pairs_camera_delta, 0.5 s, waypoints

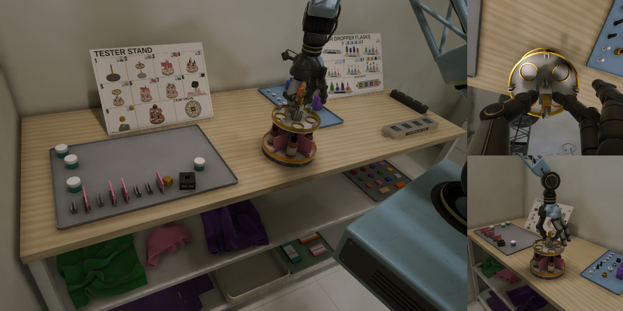R 221 -175 1081, -7 77 63, 74 -38 55, 26, tips 0 -25 175, 30 96 175, 0 24 177, -30 99 175. Camera 684, 10 -80 -60

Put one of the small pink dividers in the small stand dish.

position x=+2 y=-17 z=-13 grip=+6 thumb thumb_x=+0 thumb_y=-3 thumb_z=+1 index index_x=+0 index_y=+27 index_z=-16 middle middle_x=+0 middle_y=+3 middle_z=+1 ring ring_x=+0 ring_y=+24 ring_z=-17
